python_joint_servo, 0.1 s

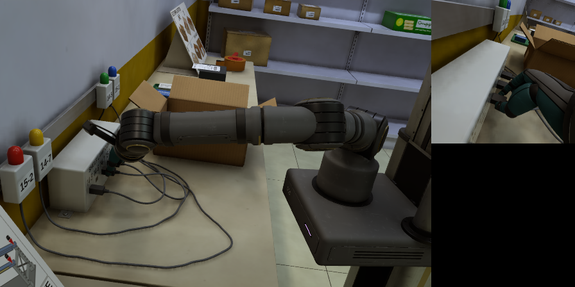R joints 130 -69 113 66 16 65 124, 620 21 51, 48 -14 -87, -30 -95 -1, 2, tips 8 30 103, 13 51 106, 5 37 53. Torso joints 448. Base. Camera 517 759 492, -15 -89 -44, -99 11 12
arm.servo_j([2.272, -1.210, 1.968, 1.147, 0.277, 1.127, 2.162])
arm.gripper.move(0.002)
arm.move_thumb(0.008, 0.030, 0.103)
arm.move_index(0.013, 0.051, 0.106)
arm.move_middle(0.005, 0.037, 0.053)
torso.move(0.448)
base.move(0.000, 0.000, 0.000)

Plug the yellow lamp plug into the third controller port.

arm.servo_j([2.283, -1.223, 1.971, 1.123, 0.279, 1.122, 2.166])
arm.gripper.move(0.000)
arm.move_thumb(0.016, 0.059, 0.088)
arm.move_index(0.020, 0.017, 0.086)
arm.move_middle(0.005, 0.038, 0.053)
